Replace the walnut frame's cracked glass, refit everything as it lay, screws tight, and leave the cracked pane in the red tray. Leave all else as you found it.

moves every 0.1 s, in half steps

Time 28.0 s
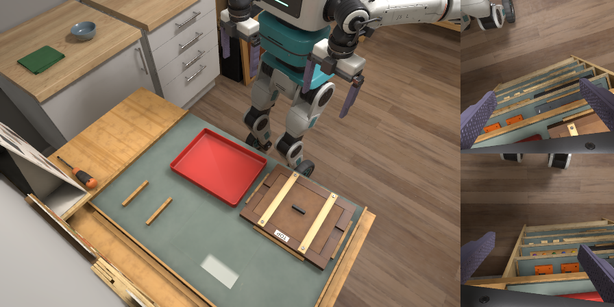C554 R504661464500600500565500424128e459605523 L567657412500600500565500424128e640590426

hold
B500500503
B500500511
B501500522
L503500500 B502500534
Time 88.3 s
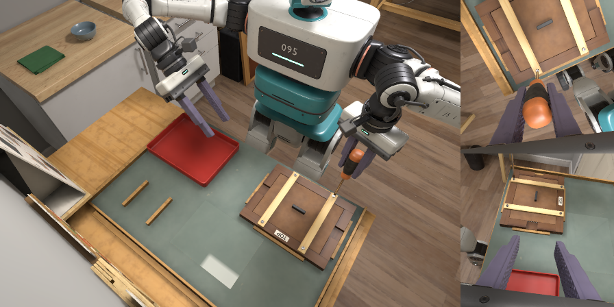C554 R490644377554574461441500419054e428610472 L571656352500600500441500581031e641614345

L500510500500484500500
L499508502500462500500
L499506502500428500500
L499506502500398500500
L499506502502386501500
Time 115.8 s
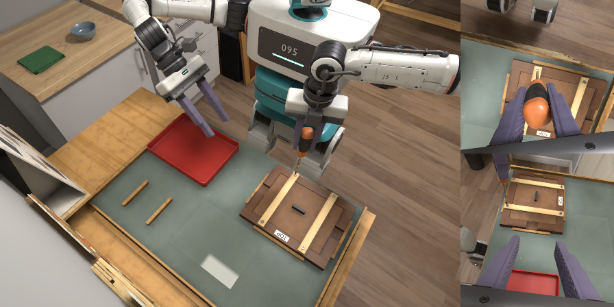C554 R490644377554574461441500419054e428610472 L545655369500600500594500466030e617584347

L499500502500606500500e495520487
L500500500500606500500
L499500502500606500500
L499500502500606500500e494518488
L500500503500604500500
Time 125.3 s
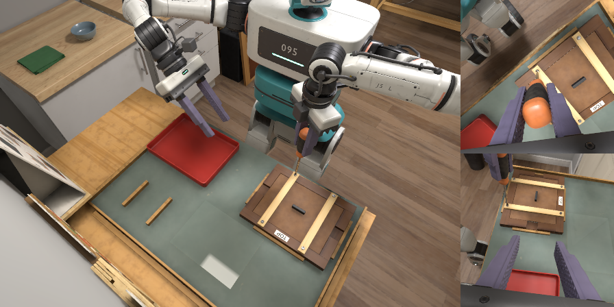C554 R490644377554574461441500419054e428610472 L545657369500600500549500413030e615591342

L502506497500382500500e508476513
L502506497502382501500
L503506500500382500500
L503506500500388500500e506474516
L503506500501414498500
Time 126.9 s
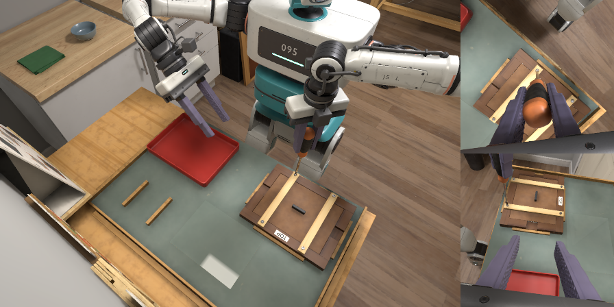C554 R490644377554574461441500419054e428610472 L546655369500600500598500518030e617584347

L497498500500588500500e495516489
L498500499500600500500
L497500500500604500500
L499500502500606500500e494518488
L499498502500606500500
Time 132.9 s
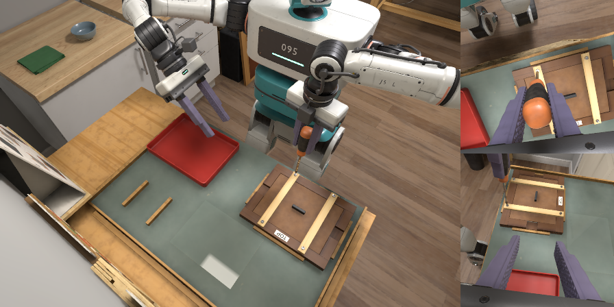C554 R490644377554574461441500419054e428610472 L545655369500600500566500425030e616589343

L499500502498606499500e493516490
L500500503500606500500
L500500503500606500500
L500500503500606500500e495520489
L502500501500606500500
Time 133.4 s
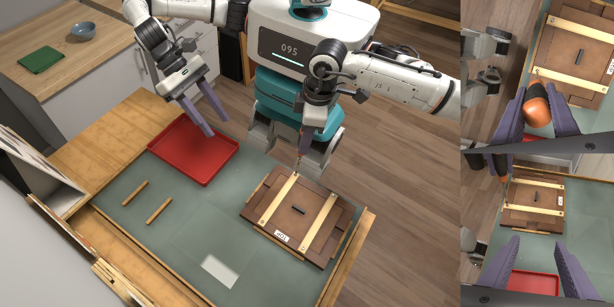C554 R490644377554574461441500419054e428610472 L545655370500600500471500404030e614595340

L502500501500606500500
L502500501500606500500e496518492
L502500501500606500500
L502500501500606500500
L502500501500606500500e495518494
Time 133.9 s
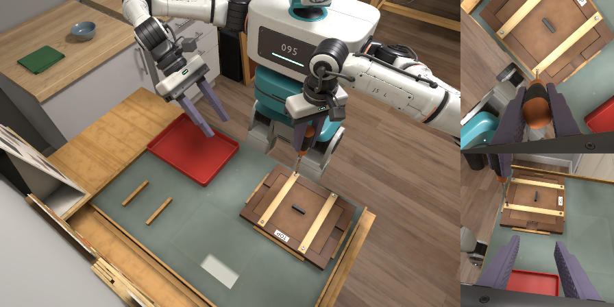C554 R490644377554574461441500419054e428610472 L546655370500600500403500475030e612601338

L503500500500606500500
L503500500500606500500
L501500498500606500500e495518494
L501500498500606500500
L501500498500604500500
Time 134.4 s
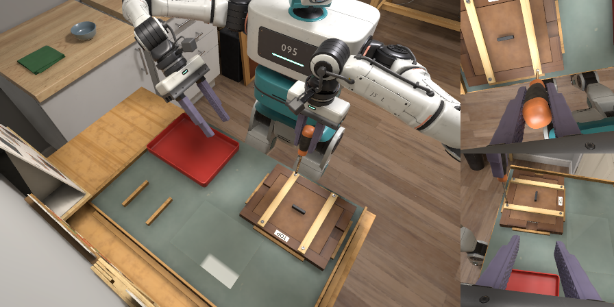C554 R490644377554574461441500419054e428610472 L546655370500600500428500569030e610606336

L501500498500604500500e501506498
L501500498500598500500e506494502
L500506500502560501500
L500512500
L500512500500486500500
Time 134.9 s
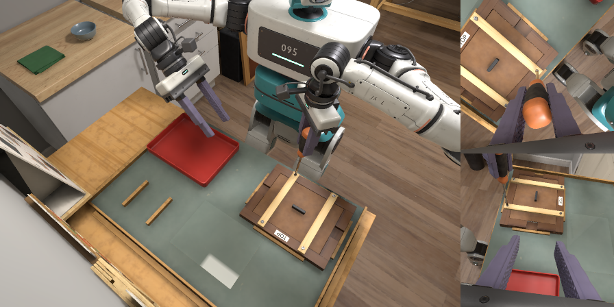C554 R490644377554574461441500419054e428610472 L546656369500600500474500597030e611608336

L499508502500460500500
L499506502500426500500e504484505
L499506502500398500500
L499506502500386500500
L499506502500382500500e507478507
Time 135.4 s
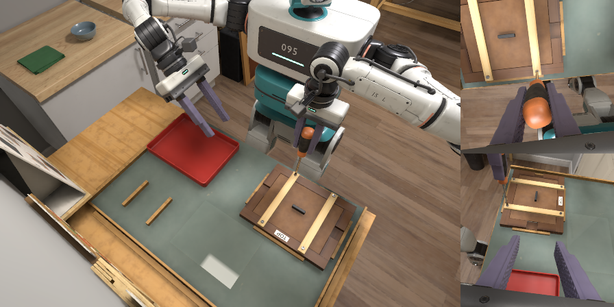C554 R490644377554574461441500419054e428610472 L546656370500600500417500556030e612604337

L499506502500382500500
L499506502500382500500
L498506499501382498500e504478508
L498506499503382500500
L498506499500382500500
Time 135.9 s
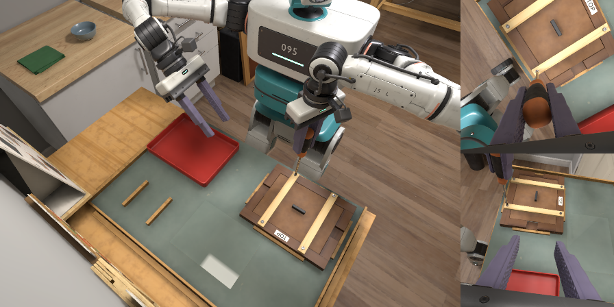C554 R490644377554574461441500419054e428610472 L545656370500600500419500441030e613598339

L498506499500382500500e503478510
L498506499500382500500
L500506497500382500500
L500506497500382500500
L500506497500382500500
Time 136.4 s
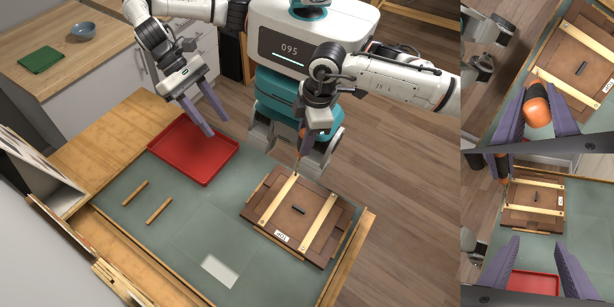C554 R490644377554574461441500419054e428610472 L545656370500600500518500402030e614593341

L500506497500382500500
L500506497500382500500e508476513
L502506497500382500500
L504506498500382500500
L503506500500382500500e507476515
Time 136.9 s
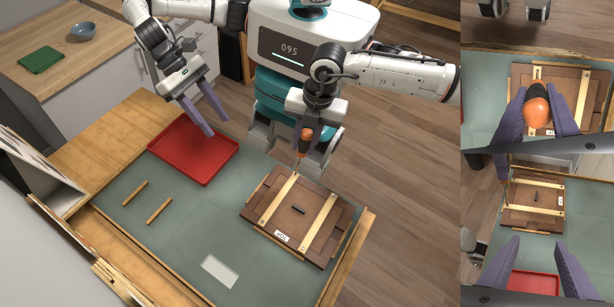C554 R490644377554574461441500419054e428610472 L545656369500600500596500472030e616587344

L503506500500386500500
L503506500500414500500
L501506498502444501500
L500506500502472501500
L500506500500490500500
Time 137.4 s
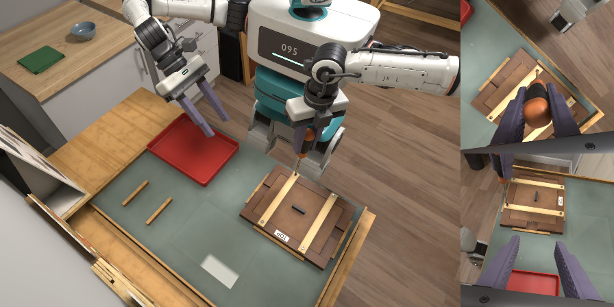C554 R490644377554574461441500419054e428610472 L546656369500600500596500529030e617583347

hold
hold
L500498500e502494504
L500490500502504501500e504494505
L498488499500532500500e501502498
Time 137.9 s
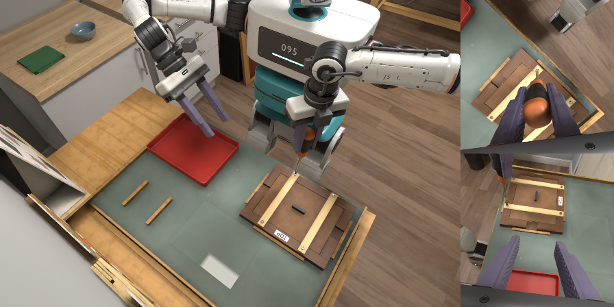C554 R490644377554574461441500419054e428610472 L546655369500600500597500525030e618582348

L498492499500566500500e496512492
L497498500500588500500e494518488
L499500502500600500500
L499500502500604500500
L499500502500606500500e492520487
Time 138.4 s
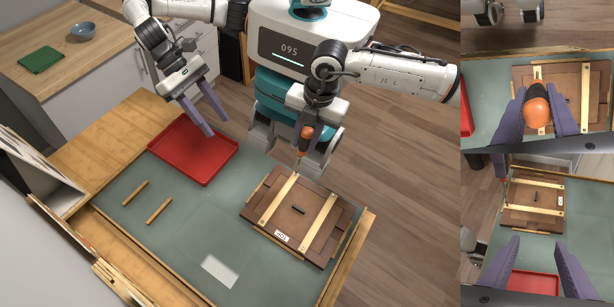C554 R490644377554574461441500419054e428610472 L545655369500600500580500440030e616588344

L499500502500606500500
L499500502500606500500
L499500502500606500500e493518490
L500500503500606500500
L500500503500606500500
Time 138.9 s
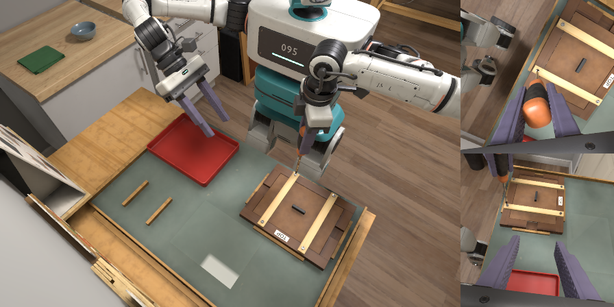C554 R490644377554574461441500419054e428610472 L545655370500600501490501400030e614593341

L502500501499604502500e496518492
L502500501499604502500
L503500502500606500500
L502500501500606500500e493518493
L500500500500606500500
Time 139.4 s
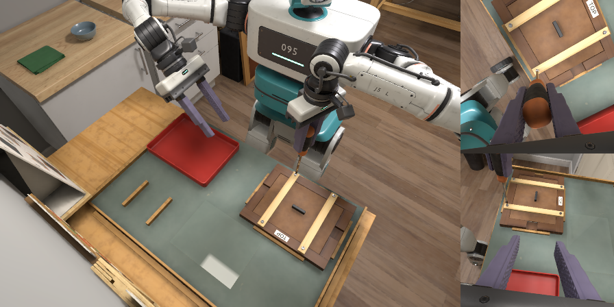C554 R490644377554574461441500419054e428610472 L546655370500600500411500455030e613599338

L502500501500606500500
L503500500500606500500e495520494
L503500500499606502500
L503500500499606502500e496518495
L501500498500606500500
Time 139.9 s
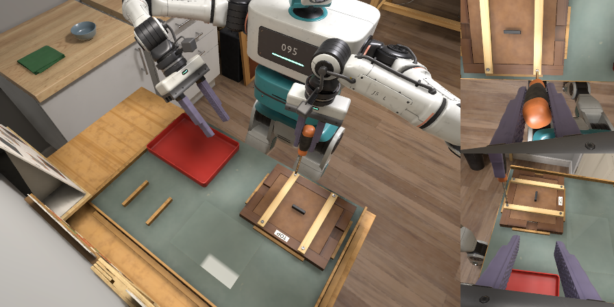C554 R490644377554574461441500419054e428610472 L546655370500600500415500553030e611605336

L501500498500606500500
L501500498500606500500e497504500
L501500498500598500500e503494502
L500504500500560500500
L500512500500516500500
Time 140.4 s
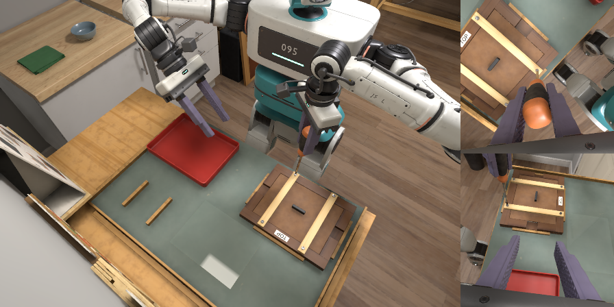C554 R490644377554574461441500419054e428610472 L546656370500600500476500597030e611607336

L500512500500484500500
L500508500500462500500
L499506502500428500500e507484505
L499506502500398500500
L499506502500386500500
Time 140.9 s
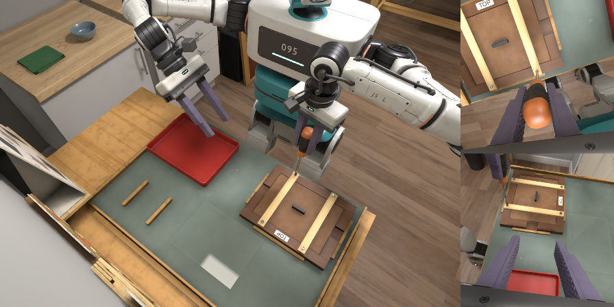C554 R490644377554574461441500419054e428610472 L546656370500600500424500564029e612605336

L499506502500382500500e507478507
L499506502500382500500
L497506500500382500500
L498506499501382498500e504478508
L498506499501382498500
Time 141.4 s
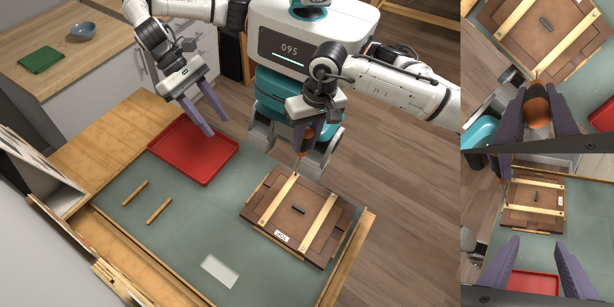C554 R490644377554574461441500419054e428610472 L545656370500600500408500460029e613599338

L498506499500382500500
L498506499500382500500e506478509
L498506499500382500500
L498506499500382500500
L500506497500382500500
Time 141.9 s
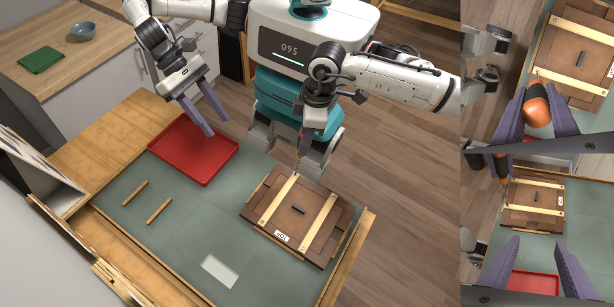C554 R490644377554574461441500419054e428610472 L545656370500600500495500400029e614593341

L500506497500382500500
L501506496500382500500
L501506496500382500500e508480513
L502506497500382500500
L503506500500382500500e507476515
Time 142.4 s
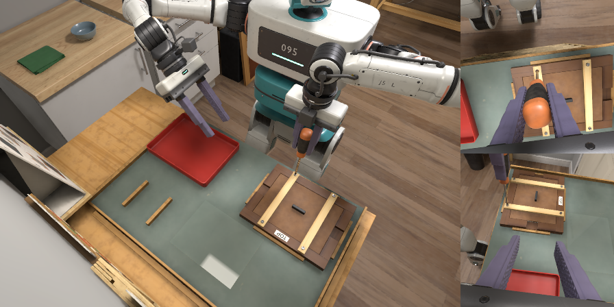C554 R490644377554574461441500419054e428610472 L545656369500600500588500452029e616588344

L503506500500384500500
L503506500500384500500e506474516
L503506500500382500500
L503506500500386500500
L503506500500414500500e504480515
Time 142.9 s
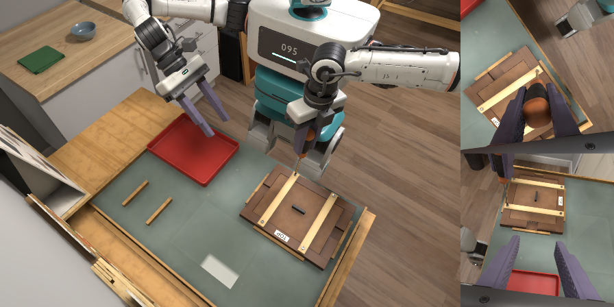C554 R490644377554574461441500419054e428610472 L546656369500600500585500553029e617581348

L503506500500444500500
L500506500500472500500
L500506500
hold
hold
L500498500
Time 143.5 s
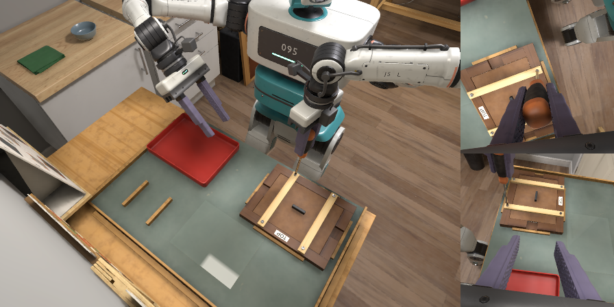C554 R490644377554574461441500419054e428610472 L546656369500600500574500567029e618579350

L500490500
L493470500503504502500
L482458502505516506500
L451466500507542517500
L420480499511568530500e483526478
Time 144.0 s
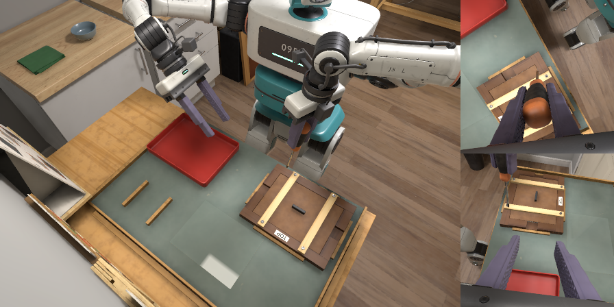C554 R490644377554574461441500419054e428610472 L538649369491599506588505548029e618580349

L400490500513582541500e483542468
L396498502510584551500e487558464
L403506502507578556500
R503504500 L410512502502570560500
R511516491 L416514501499562560500
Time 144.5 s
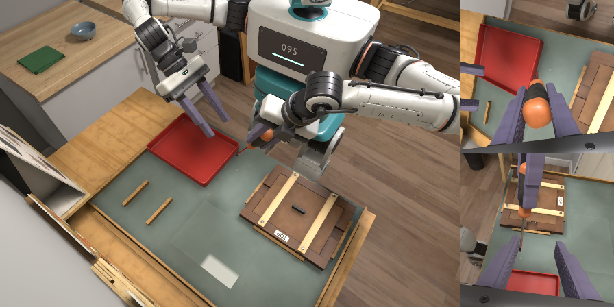C554 R491644377554574461441500419054e428610472 L511650370458585531585549480029e614596340

R522532483 L424512500496552558500
R529540479 L442508498495538545500
R529540479 L461506499494524533500
R528538481 L480502501497512518500
R524534483500500500460
